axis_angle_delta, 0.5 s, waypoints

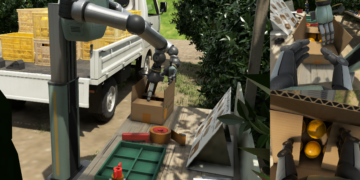R 443 29 127, -20 -3 -98, -22 98 1, 126, tips 0 -73 146, 23 73 147, 0 73 147, -23 73 147. L 504 200 183, -5 -95 -32, -100 6 0, 32, tips 0 25 144, 23 -23 146, 0 -24 147, -23 -24 147. Base. Camera 892 -1725 683, -28 92 -28, 95 30 3

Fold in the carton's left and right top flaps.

right position: -0.1 -0.2 -0.8; rotation: -0.26 0.87 -0.43 0.2; thumb: 0.0 -0.1 0.0; index: 0.0 0.0 0.0; middle: 0.0 0.0 0.0; ring: 0.0 0.0 0.0
left position: 1.2 1.2 0.3; rotation: 0.88 0.09 0.47 0.6; gripper: 3.2; thumb: 0.0 0.0 0.0; index: 0.0 0.0 0.0; middle: 0.0 0.1 0.0; ring: 0.0 0.0 0.0
base: 0.0 0.0 0.0
